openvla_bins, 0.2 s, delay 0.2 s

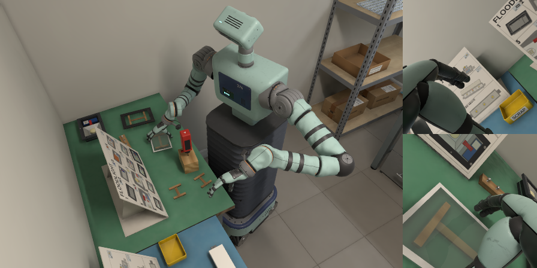R -218 29 1592, 3 71 70, -97 19 -15, 81, tips 13 -21 97, 18 98 99, 3 99 99. L 71 210 1099, -36 79 50, 80 -1 60, 81, tips 13 10 103, 18 -89 104, 3 -89 105. Base. Camera 1165, -4 -70 -71

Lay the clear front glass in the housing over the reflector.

128 131 131 128 128 128 255 128 127 128 128 129 127 128 129 128 128 128 128 128 128 128 255 128 128 128 128 128 128 128 128 128 128 128 128
